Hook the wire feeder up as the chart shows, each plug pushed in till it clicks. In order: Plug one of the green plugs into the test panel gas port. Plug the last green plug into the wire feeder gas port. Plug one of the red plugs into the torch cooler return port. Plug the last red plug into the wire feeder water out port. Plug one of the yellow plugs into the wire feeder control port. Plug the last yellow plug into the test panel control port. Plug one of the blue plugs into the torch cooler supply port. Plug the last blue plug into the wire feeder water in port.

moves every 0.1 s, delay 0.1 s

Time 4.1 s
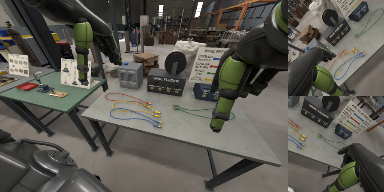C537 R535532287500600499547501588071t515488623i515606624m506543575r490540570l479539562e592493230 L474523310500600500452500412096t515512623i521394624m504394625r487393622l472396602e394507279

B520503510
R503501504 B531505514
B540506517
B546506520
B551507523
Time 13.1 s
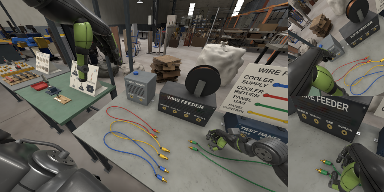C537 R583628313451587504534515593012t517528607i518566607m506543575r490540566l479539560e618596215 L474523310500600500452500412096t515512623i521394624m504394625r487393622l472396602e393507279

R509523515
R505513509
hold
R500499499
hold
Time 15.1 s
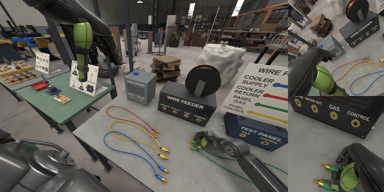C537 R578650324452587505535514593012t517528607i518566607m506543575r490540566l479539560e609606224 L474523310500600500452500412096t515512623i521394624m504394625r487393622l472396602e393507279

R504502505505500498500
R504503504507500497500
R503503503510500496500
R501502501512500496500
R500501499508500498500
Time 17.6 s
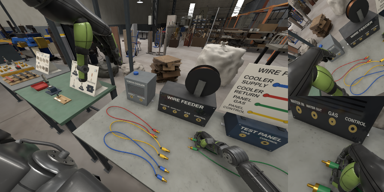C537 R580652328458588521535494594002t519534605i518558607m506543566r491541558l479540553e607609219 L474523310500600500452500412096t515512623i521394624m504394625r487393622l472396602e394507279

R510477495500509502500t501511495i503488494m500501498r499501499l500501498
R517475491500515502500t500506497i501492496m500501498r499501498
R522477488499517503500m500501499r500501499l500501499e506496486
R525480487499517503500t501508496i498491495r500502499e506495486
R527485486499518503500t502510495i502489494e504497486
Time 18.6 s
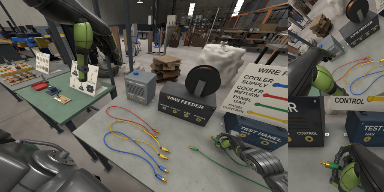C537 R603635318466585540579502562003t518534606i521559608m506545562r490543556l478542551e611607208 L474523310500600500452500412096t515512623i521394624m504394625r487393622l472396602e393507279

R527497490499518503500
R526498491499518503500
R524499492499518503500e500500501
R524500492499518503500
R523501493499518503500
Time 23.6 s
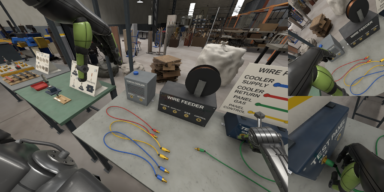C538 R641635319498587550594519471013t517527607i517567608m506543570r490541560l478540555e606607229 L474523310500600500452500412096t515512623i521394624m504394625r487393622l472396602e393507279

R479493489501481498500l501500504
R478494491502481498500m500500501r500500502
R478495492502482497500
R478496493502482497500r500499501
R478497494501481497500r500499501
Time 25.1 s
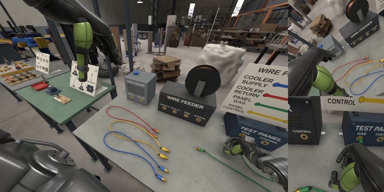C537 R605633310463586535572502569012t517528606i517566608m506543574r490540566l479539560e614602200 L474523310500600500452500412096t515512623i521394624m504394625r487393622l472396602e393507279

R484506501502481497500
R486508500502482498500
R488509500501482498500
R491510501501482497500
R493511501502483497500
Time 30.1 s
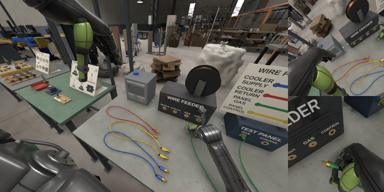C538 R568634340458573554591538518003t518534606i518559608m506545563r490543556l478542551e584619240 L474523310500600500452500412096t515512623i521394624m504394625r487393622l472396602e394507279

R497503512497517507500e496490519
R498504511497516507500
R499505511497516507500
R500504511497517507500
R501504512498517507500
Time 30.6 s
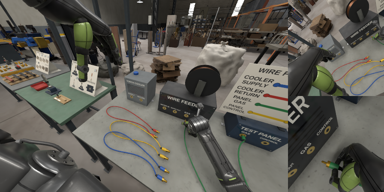C538 R567637347467572562585551487003t518534606i518559608m506545563r490543556l478542551e579615251 L474523310500600500452500412096t515512623i521394624m504394625r487393622l472396602e394507279

R502505512498517507500
R504505512497516507500e492488518
R506503514498510505500i502491495e502484516
R508502514e503486513
R505500508500501500500t501509495i502490494
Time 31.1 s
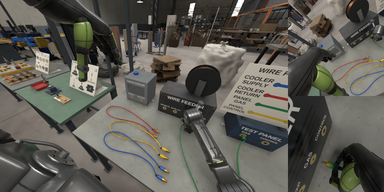C538 R569640355477571566571559462003t518534606i518559608m506545563r490543556l478542551e574609260 L474523310500600500452500412096t515512623i521394624m504394625r487393622l472396602e394507278

R502499501t501508496i501491495
Rt501506497i501493496
hold
hold
hold
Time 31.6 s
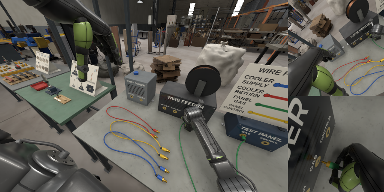C538 R570640357478571566571559461003t518534606i518559608m506545563r490543556l478542551e574607262 L474523310500600500452500412096t515512623i521394624m504394625r487393622l472396602e394507278

hold
hold
R501499499
hold
hold
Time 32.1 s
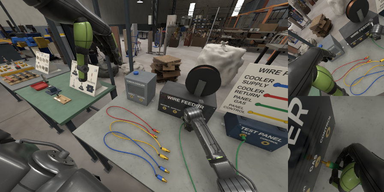C538 R570640357477571566571559461003t518534606i518559608m506545563r490543556l478542551e574607262 L474523310500600500452500412096t515512623i521394624m504394625r487393622l472396602e394507278

R500499499
R500498500500499500500
R500495502500497500500e504494503
R501495504e507491505
R503497504500499500500e506492505
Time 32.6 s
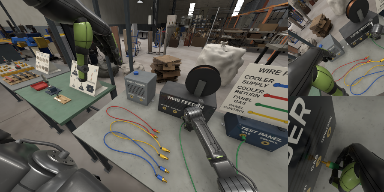C538 R570640358476571566572559463003t518534606i518559608m506545563r490543556l478542551e574606262 L474523310500600500452500412096t515512623i521394624m504394625r487393622l472396602e394507278

R504498504e503493505
R504498505
R503498504
Rt501507497i501492496
Rt502509496i502490495
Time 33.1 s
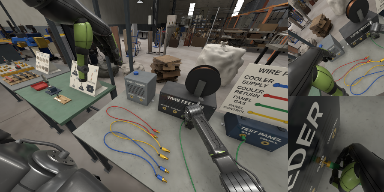C538 R572640361476572565572558463003t518534606i518559608m506545563r490543556l478542551e576603265 L474523310500600500452500412096t515512623i521394624m504394625r487393622l472396602e394507279

Rt502510495i502488494
Rt502512494i502487493
R502498503t502514493i503485492
R504498507t503515492i504484491e502492506
R506498509e503488508
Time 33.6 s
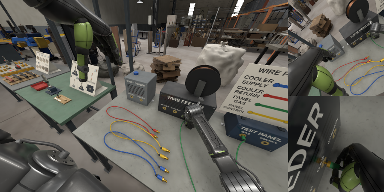C537 R572640361476572565572558463002t517534605i518559607m506545563r490543556l478542551e576603265 L474523310500600500452500412096t515512623i521394624m504394625r487393622l472396602e394507279

R507497509i503485491e502489507
R507498510e501490507
hold
R504498506t503514493i503484491
hold
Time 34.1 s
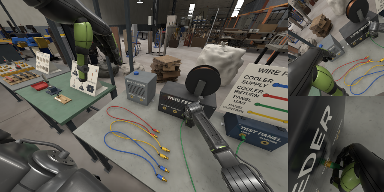C537 R573639364476572565572558463002t517535605i519559607m506545563r490543556l478542551e578599268 L474522310500600500452500412096t515512623i521394624m504394625r487393622l472396602e394507279

R504498506
hold
hold
Lm500501500
Li498500500m500515500r500508501l500501501
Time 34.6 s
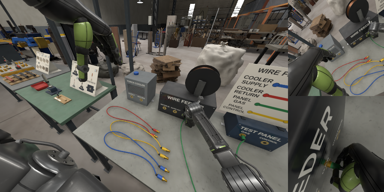C537 R574639364476572565572558463002t517535605i518559607m506545563r490543556l478542551e577599268 L474522310500600500452500412096t515512623i521394624m504394625r487393622l472396602e394507279

Li496500500m500547485r500538496l502520507
Li495500500m501554465r502562471l505552498
Lm502539454r503551451l507561471
Li498500500m502516466r503523453l505538452
Lm501504484l502511465
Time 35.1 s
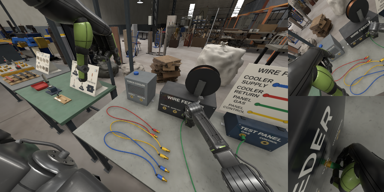C537 R573639364476572565572558463002t517535605i518559607m506545563r490543556l478542551e577599268 L474522310500600500452500412073t515512623i516396624m505452590r489456592l477450598e394507279

Ll500499484
Lr500500498
R504498505t502507497i502491496 L504505504499500499500t500489501i500511501r500500499l500500497
R503498504t499500500i500499500 L508515507498500498500i500511502
R502499502t500498500i500502500 L508517508497500498500t500488500i500512499
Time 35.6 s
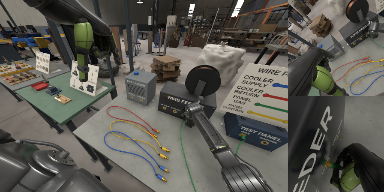C537 R573639364476572565572558463002t517535605i518559607m506545563r490543556l478542551e577599268 L474523311500600500452500412067t515509624i515398625m506456575r490460567l479461560e394508280

R501499500t500495500i499503500 L505509504t500490496i500512490
R501497496t501493502i499505500m500499503r500499502l500499501 L502501500t500488489i500513485
R503493491500499500500t501494501i499505500m500499507r500496504l501497503 Lt501488484i501511485
R505488483500497499500t501498501m500498507r500499505l500499504 Lt501490487i501510492
R507482473500495497500i500501500m500500506r500499503l500499503 Lt501488493i501510497
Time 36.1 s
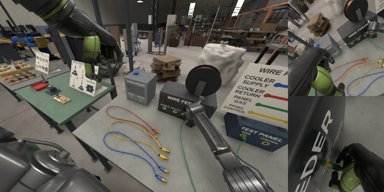C538 R574638362476572565572558463012t516527606i517565608m506544566r490541558l478540552e579600265 L476528312502600497452498412034t516488614i516421611m506456575r490460566l478461560e393509280

R510478464500493496500m500500505r500501504l501499505 Lt501490497i501506499
R513476458499491495500l501499504 Lt501491499i501505500
R515475456499491494500r500501503l501500504e531503471 Lt499501499i500502499
R517474456499491494500r500500502l500500502e532499471 Lt500499499i501506498m500500498r500500498l501499498
R518475456499491495500e530498471 Lt500499500i500502500m500501500r500500499l501500500
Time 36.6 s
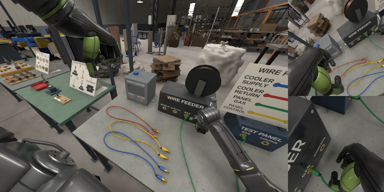C538 R580626343473574562581552473012t517527606i517567608m506543574r490542564l479539559e592605252 L476528312502600497452498412016t517475606i517432607m506456575r490460566l478461559e393509281

R519475456499491495500r500499501e529496470 Lm500500501l500500501
R520474457499491495500 Lt500498499i500502500m500500501l500500501
R521474457499491495500r500499501 Lt501492497i502508497m500500497r500500498l500499498
R521475458499490494500e534477463 Lt500499500i500501500m500500499r500500501l501500500
R521475458499490494500e540464458 Li499497502m500500501l500500501
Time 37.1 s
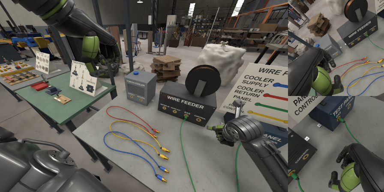C537 R590613320471577556589543487012t517527606i517567608m506543574r490541566l478539560e608602235 L476528312502600497452498412009t517471605i518437606m506457573r490460565l479461559e393509281

R522474457499490494500e533466456 Lt500503502i499495502
R522475457499490494500e523473454
R522474459499490494500e517474453
R522474459499490494500e514471448
R521476460499489494500
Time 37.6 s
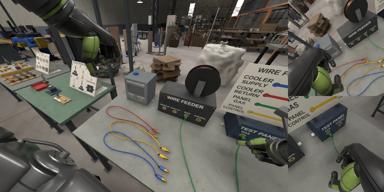C537 R602600297471582550595532504012t517527606i517567608m506543574r490540566l479539560e623585211 L476528312502600497452498412012t517472606i518434608m506457574r490460566l479461560e393509281

R521478463499488493500
R518480468499488493500
R513484476499488493500
R507490486499491494500
R503495495500496497500
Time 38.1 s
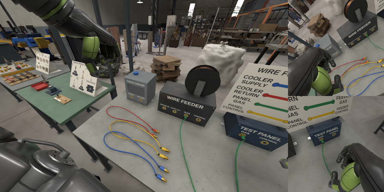C537 R612589278471586542595520524012t517527606i517567608m506543574r490540566l479539560e624565182 L476528312502600497452498412012t517472607i518434608m506457574r490460566l479461560e393509282

hold
R500500501500500500500
hold
hold
hold
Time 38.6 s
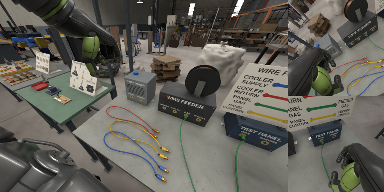C537 R613588277472587541594517528012t517527606i517567608m506543574r490540566l479539560e623561178 L476528312502600497452498412012t517472607i518434608m506457574r490460566l479461560e393509281

R499499501 L499499500
L499499501
hold
hold
hold
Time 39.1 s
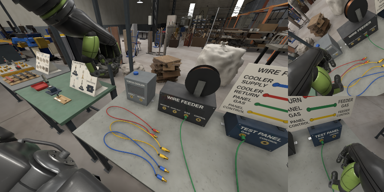C537 R613588277472587541594517528012t517527606i517567608m506543574r490540566l479539560e624562179 L476528312502600497452498412012t517472607i518434608m506457574r490460566l479461560e393509282

hold
L499500502500499499500
L497500506500498497500
L495502513499497495500
L493505520498496494500
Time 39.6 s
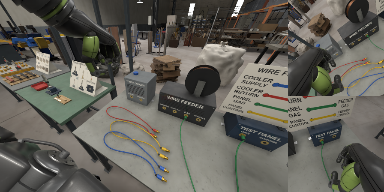C537 R613588277472587541594517528012t517527606i517567608m506543574r490540566l479539560e623562179 L475528313504600497453499412012t517472607i518434608m506457574r490460566l479461560e392511282

L491508526498495492500e491518507
L489511532498494490500e489523508
Re500503501 L489516536497493488500e489529512
L489522540496492487500e489534514
L491529542495492488500e491538516
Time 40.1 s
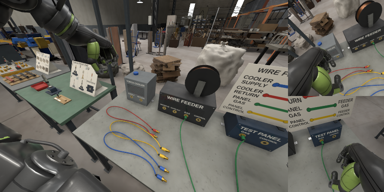C537 R613588277472587541594517528012t517527606i517567608m506543574r490540566l479539560e624562179 L472533329522597493463502407012t517472607i518434608m506457574r490460566l479461560e387522287

L494536542495492488500e494541518
L499544541494493488500e497544519
L506550538494494489500e501547521
L513556534494496490500e506549523
L522559527494498491500e510549522
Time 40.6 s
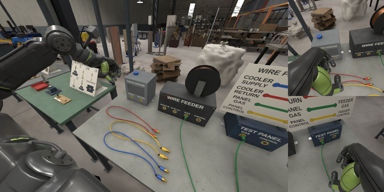C537 R613588277472587541594517528012t517527606i517567608m506543574r490540566l479539560e624563179 L471554351545588487476498403012t517472607i518434608m506457574r490460566l479461560e385546297

Re500499500 L531562520494499493500e515548522
L539561512495501494500e519545521
L544561504496504495500e522543519
L545560498497505497500e524539516
L543560492499506500500e525535514
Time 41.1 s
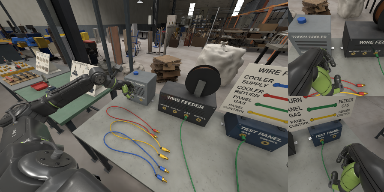C537 R613588277472587541594517528012t517527606i517567608m506543574r490540566l479539560e624563179 L489588361556579476474490404012t517472607i518434608m506457574r490460566l479461560e394572309

L539560488500507503500e525531511
L532559486501508505500e523528508
L525557485502509506500e520523505
L518554484503509507500e517521502
L512546485503508507500e514517501
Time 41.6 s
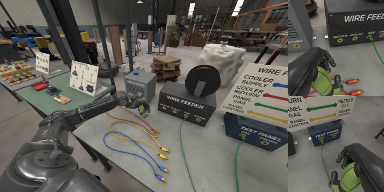C537 R613588277472587541594517528012t517527606i517567608m506543574r490540566l479539560e623563179 L508621355547582467461487409012t517472607i518434608m506457574r490460566l479461560e407588315

L508537486502507506500e511513500
L506526489502505505500e508509500
L503515493502503503500
L501506497
hold
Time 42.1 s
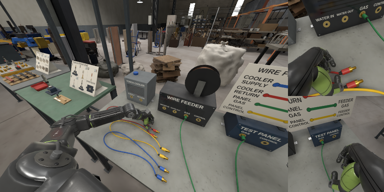C537 R613588277472587541594517528012t517527606i517567608m506543574r490540566l479539560e623563179 L512640349535587466452486414012t517472607i518434608m506457574r490460566l479461560e412595315

hold
L499499499
hold
L499499499
R499499499
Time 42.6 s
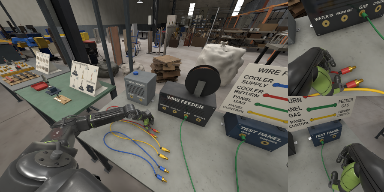C537 R613588277472587541594517528012t517527606i517567608m506543574r490540566l479539560e623563179 L512641349535588466452486414012t517472607i518434608m506457574r490460566l479461560e413595315

L499499498
hold
hold
L508502497
L516506495
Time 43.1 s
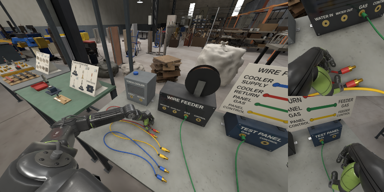C537 R613588277472587541594517528012t517527606i517567608m506543574r490540566l479539560e623563179 L512641349535588466452486414012t517472607i518434608m506457574r490460566l479461560e412595315

L515510496500499500500
L509512497
L503511497
L500508499
L501504503501500499500
